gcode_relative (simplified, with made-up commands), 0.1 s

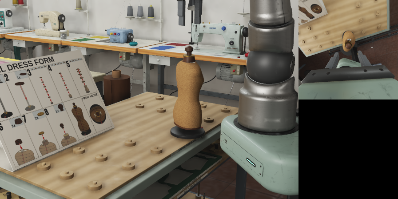R 140 -318 384, 0 0 -100, -89 -45 0, 60. Base. Camera 580 881 492, -24 -93 -27, -97 25 -1

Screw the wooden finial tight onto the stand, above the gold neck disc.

M2
